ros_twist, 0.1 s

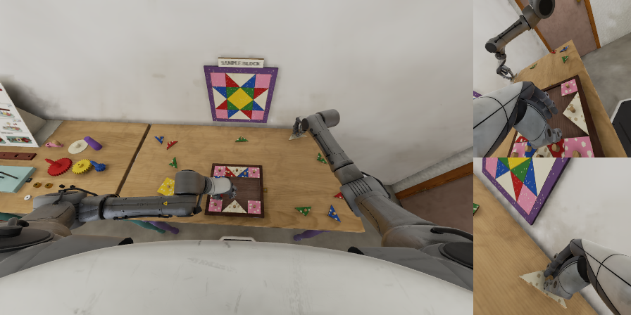R 743 -322 874, 1 -1 -100, 96 27 0, 4, tips 17 39 135, 26 59 136, 7 60 135, -11 45 64. L 355 61 876, 1 -2 -100, -36 93 -2, 28, tips 15 -29 134, 25 -73 135, 7 -73 136, -11 -44 71. Base. Head 2 57. Camera 125 2 1558, 54 2 -84, 4 -100 0

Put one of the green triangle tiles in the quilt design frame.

right_twist: {linear: {x: -0.177, y: 0.138, z: 0.013}, angular: {x: 0.02, y: -0.03, z: 0.64}}
right_gripper: {position: 0.000}
right_thumb: {thumb_x: 0.000, thumb_y: 0.000, thumb_z: 0.000}
right_index: {index_x: 0.000, index_y: 0.000, index_z: 0.000}
right_middle: {middle_x: 0.000, middle_y: 0.000, middle_z: 0.000}
right_ring: {ring_x: 0.000, ring_y: 0.008, ring_z: -0.012}
left_twist: {linear: {x: 0.089, y: 0.127, z: -0.005}, angular: {x: -0.06, y: -0.07, z: 0.60}}
left_gripper: {position: 0.028}
left_thumb: {thumb_x: 0.000, thumb_y: 0.000, thumb_z: 0.000}
left_index: {index_x: 0.000, index_y: 0.000, index_z: 0.000}
left_middle: {middle_x: 0.000, middle_y: 0.000, middle_z: 0.000}
left_ring: {ring_x: 0.000, ring_y: 0.000, ring_z: 0.000}
cmd_vel: {linear: {x: 0.000, y: 0.000}, angular: {z: 0.00}}
head: {pan: 0.00, tilt: 0.00}
